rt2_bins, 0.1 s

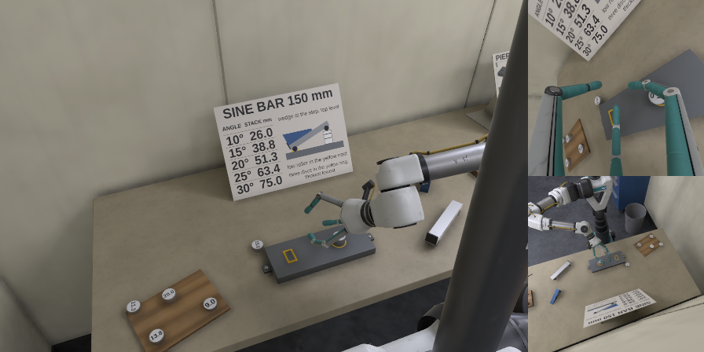R 548 -102 93, 68 32 -66, -60 -28 -75, 57, tips 0 -38 200, 29 16 200, -28 17 200. Camera -129 224 853, 75 -22 -62, -32 -95 -6

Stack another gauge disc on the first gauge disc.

0 135 145 128 127 130 135 174 128 130 128 128 128 128 128 128 128
